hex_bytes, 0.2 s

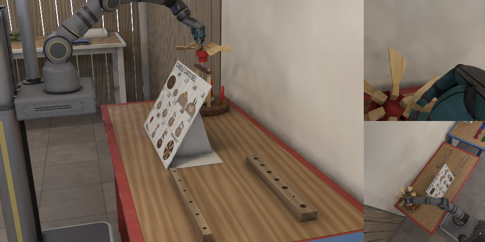R 70 285 1816, 13 97 20, 80 1 -59, 0, tips 13 31 104, 14 49 104, 5 38 53. Base. Camera 594, -1 34 94, 100 2 0

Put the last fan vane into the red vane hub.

7F58048168407F9872FFF800800800800800800800800800800800800
